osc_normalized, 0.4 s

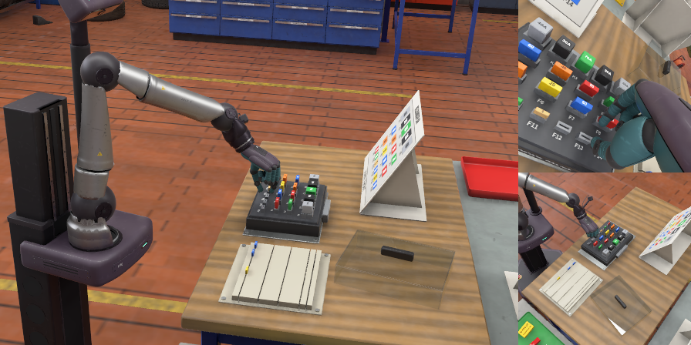R 429 294 97, 4 0 -100, 99 16 4, 7, tips 15 31 124, 15 63 125, 7 43 71, -10 40 62, -22 39 56. Base. Camera 1057 -1339 935, -34 85 -41, 92 38 3

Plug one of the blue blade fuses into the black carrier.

[0.150, -0.577, -0.057, 0.001, 0.004, 0.032, 0.85, 0.000, 0.000, 0.000, 0.000, 0.000, 0.000, -0.004, 0.005, 0.013, 0.003, -0.001, 0.013, 0.001, -0.002, 0.019, 0.000, 0.000, 0.000]
